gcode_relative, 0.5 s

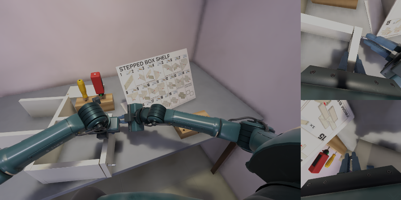R 538 -62 86, 61 56 -56, -77 22 -60, 8. L 491 -2 90, 38 -11 -92, -29 -96 0, 18. Base. Head -22 42. Camera 107 -31 577, 69 -28 -67, -37 -93 0

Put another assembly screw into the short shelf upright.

T1 G91 G1 X0.0 Y-1.2 Z0.6 A-0.1 B0.1 C0.1 S23.2
T2 G91 G1 X1.1 Y2.8 Z-0.1 A0.4 B-0.2 C1.2 S39.8
M100 (base) 0.0 -0.2 -0.1
